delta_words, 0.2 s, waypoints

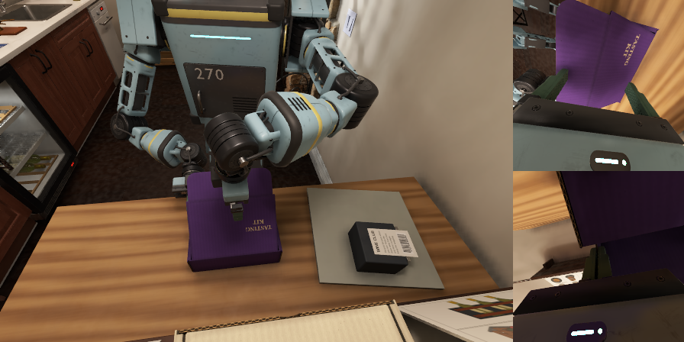R -168 565 337, 13 18 -98, 99 0 13, 2. L -40 443 328, -2 97 23, 14 23 -96, 104. Base. Camera 1495, 2 74 67, 100 -2 0

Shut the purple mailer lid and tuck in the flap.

R left 1 down 3 near 1 tipaway 1 close 2 L down 28 away 12 tipaway 2 tipleft 1 open 1 B500500500
